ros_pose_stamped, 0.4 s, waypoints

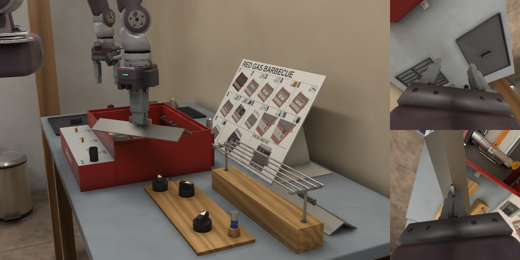R 336 -265 188, -1 -1 -100, 77 64 -1, 5. L 400 381 179, -1 0 -100, -77 64 0, 64. Base. Camera 67 -1244 439, 37 89 -27, 92 -39 -2
right_pose: {position: {x: 0.3361, y: -0.2653, z: 0.1882}, orientation: {x: -0.426, y: -0.905, z: 0.006, w: 0.003}}
right_gripper: {position: 0.0052}
left_pose: {position: {x: 0.3996, y: 0.3806, z: 0.1789}, orientation: {x: 0.427, y: -0.904, z: 0.000, w: 0.004}}
left_gripper: {position: 0.0641}
base: {forward: 0.0000, left: 0.0000, turn_left: 0.000}

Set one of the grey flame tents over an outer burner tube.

right_pose: {position: {x: 0.3916, y: -0.1685, z: 0.1896}, orientation: {x: -0.152, y: -0.988, z: 0.002, w: 0.004}}
right_gripper: {position: 0.0000}
left_pose: {position: {x: 0.3993, y: 0.3805, z: 0.1780}, orientation: {x: 0.427, y: -0.904, z: 0.001, w: 0.005}}
base: {forward: 0.0002, left: -0.0001, turn_left: 0.000}
